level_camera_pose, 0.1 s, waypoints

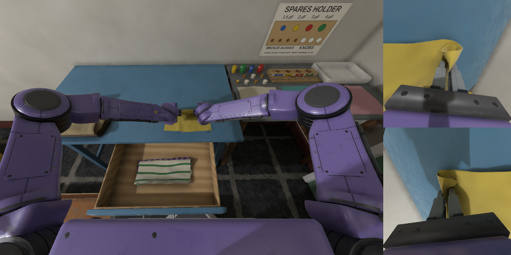R 50 574 508, -4 72 70, 1 70 -72, 12. L -93 574 508, 2 72 70, -1 -70 72, 13. Base. Head 0 55. Camera 1400, 0 82 57, 100 0 0
R512644377496572570501570428012 L477644377502572570499430572013 B500500500 E500500

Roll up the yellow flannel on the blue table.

R512643376496559581501581441023 L477643376502559581499419559023 E500499
